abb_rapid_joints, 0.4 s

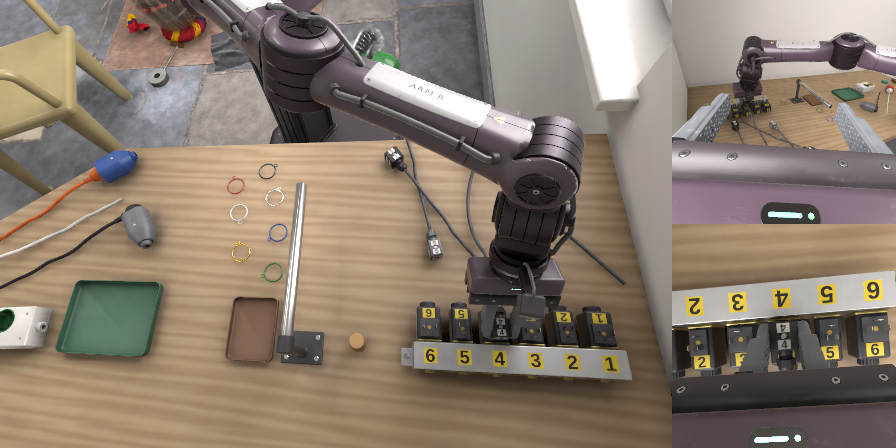R joints 93 17 -108 33 -73 -12 -20, 726 -346 72, 30 -41 -86, -81 -59 0, 27. L joints 40 47 -5 109 -66 32 -113, 491 116 363, 17 -98 -7, -99 -17 1, 110. Torso joints 621. Camera 659 -513 693, -35 22 -91, 76 63 -14
T_ROB_R: MoveAbsJ [93.4,17.5,-107.9,32.9,-72.9,-12.5,-20.0], vmax, fine, tool0;
T_ROB_R: g_MoveTo 27.1;
T_ROB_L: MoveAbsJ [40.0,47.4,-4.6,109.3,-66.4,32.1,-112.7], vmax, fine, tool0;
T_ROB_L: g_MoveTo 110.0;
Set_torso [620.6];

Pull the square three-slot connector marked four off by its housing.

T_ROB_R: MoveAbsJ [95.5,18.4,-107.3,34.8,-75.0,-12.7,-19.7], vmax, fine, tool0;
T_ROB_R: g_MoveTo 0.0;
T_ROB_L: MoveAbsJ [39.6,47.5,-3.9,109.9,-66.3,32.1,-112.4], vmax, fine, tool0;
